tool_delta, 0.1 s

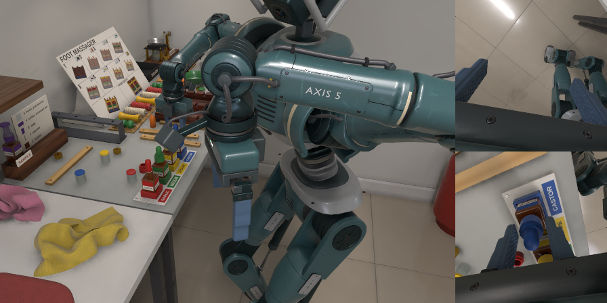R -164 656 1154, 0 100 0, 93 0 -38, 37. L 5 380 458, 0 100 0, -25 0 97, 110. Base. Camera 753, 0 53 85, 100 -1 0

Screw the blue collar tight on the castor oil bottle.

R500500500500500445500 L500500500 B500500500
